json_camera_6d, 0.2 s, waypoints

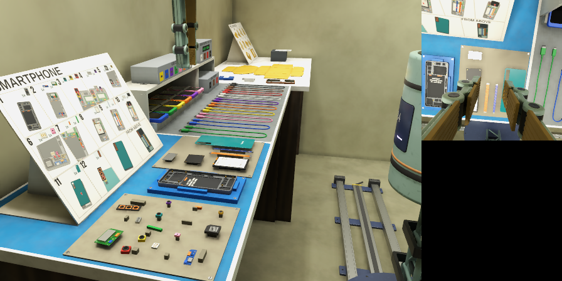R -61 -210 910, 1 93 36, 29 -35 89, 40. Camera 1181, -1 -94 -35
{"arm": {"position": [-0.061, -0.210, 0.910], "rotation": [-0.956, -0.096, 0.278, 0.293, -0.352, 0.889], "gripper": 0.040}}

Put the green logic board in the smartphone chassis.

{"arm": {"position": [-0.093, -0.175, 0.818], "rotation": [-0.962, -0.085, 0.258, 0.271, -0.335, 0.902], "gripper": 0.040}}
